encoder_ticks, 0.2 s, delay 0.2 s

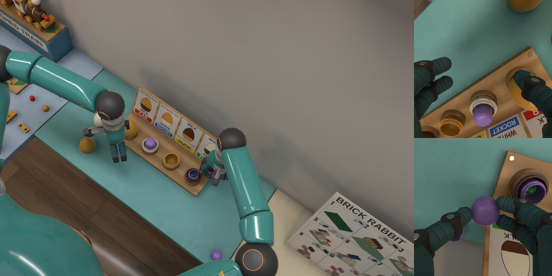R joints 138 67 -99 91 113 -85 -59, 553 -191 90, 0 0 -100, -32 95 0, 25, tips 0 -20 145, 12 22 146, -12 22 146. L joints 136 65 -87 115 -68 85 128, 439 103 93, 0 0 -100, 64 77 0, 68, tips 0 43 146, 12 -42 146, -12 -42 146. Torso joints 359. Base. Camera 102 -298 1216, 42 16 -89, 58 -80 13
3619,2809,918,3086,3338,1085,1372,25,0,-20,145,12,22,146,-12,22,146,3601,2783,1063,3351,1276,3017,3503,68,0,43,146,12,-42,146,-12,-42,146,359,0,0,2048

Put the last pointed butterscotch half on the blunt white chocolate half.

3652,2763,918,3133,3359,1099,1583,10,0,-11,142,12,15,145,-12,16,144,3588,2965,1046,3477,1269,3018,3441,68,0,43,146,12,-42,146,-12,-42,146,357,0,0,2048
